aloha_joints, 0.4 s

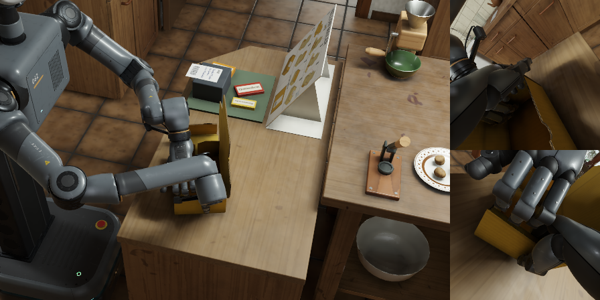R joints 60 41 -52 66 104 -78 -76, 633 -139 828, 4 0 -100, -23 97 -1, 3, tips 16 38 123, 24 57 124, 6 59 123, -14 60 120. L joints 44 16 -45 99 44 -74 -9, 549 -104 870, 13 4 -99, -31 95 -1, 0, tips 66 -95 80, 27 -81 105, 6 -86 110, -16 -79 106. Torso joints 596. Base. Camera 861 -1195 2179, -12 69 -72, 98 21 4
[0.771, 0.282, -0.789, 1.725, 0.767, -1.289, -0.152, 0.00, 0.066, -0.095, 0.080, 0.027, -0.081, 0.105, 0.006, -0.086, 0.110, -0.016, -0.079, 0.106, 1.051, 0.722, -0.903, 1.160, 1.822, -1.362, -1.326, 0.03, 0.016, 0.038, 0.123, 0.024, 0.057, 0.124, 0.006, 0.059, 0.123, -0.014, 0.060, 0.120, 0.596, 0.000, 0.000, 0.000]

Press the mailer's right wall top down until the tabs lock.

[0.758, 0.279, -0.810, 1.684, 0.767, -1.270, -0.171, 0.00, 0.067, -0.095, 0.079, 0.027, -0.082, 0.105, 0.006, -0.084, 0.111, -0.016, -0.079, 0.106, 1.053, 0.702, -0.906, 1.122, 1.820, -1.362, -1.345, 0.00, 0.022, 0.071, 0.105, 0.022, 0.038, 0.116, 0.006, 0.048, 0.118, -0.014, 0.055, 0.119, 0.594, 0.000, 0.000, 0.000]
